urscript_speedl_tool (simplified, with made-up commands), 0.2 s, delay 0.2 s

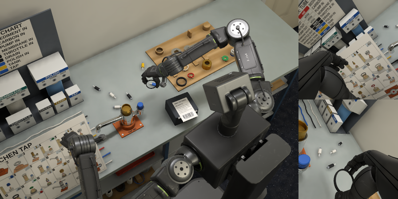R 16 1425 1027, 1 100 0, -88 1 48, 43, tips 12 11 104, 20 67 105, 5 66 105, -9 36 47, -18 35 43. L -260 1296 642, 0 100 0, 65 0 -76, 81, tips 13 10 103, 18 -89 104, 3 -90 105, -11 -90 102, -24 -88 86. Base. Camera 1597, 0 83 55, 100 -1 0

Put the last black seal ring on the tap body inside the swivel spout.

right: speedl(in_tool([0.230, 0.042, 0.002, 0.02, 0.01, 0.20]), a=5)
right: rq_move(165)
right: set_thumb([0.000, 0.000, 0.000])
right: set_index([0.000, 0.000, 0.000])
right: set_middle([0.000, 0.000, 0.000])
right: set_ring([0.000, 0.000, 0.000])
right: set_little([0.000, 0.000, 0.000])
left: speedl(in_tool([0.000, 0.000, 0.000, 0.00, 0.00, 0.00]), a=5)
left: rq_move(0)
left: set_thumb([0.000, 0.000, 0.000])
left: set_index([0.000, 0.000, 0.000])
left: set_middle([0.000, 0.000, 0.000])
left: set_ring([0.000, 0.000, 0.000])
left: set_little([0.000, 0.000, 0.000])
set_base([0.000, 0.000, 0.00])
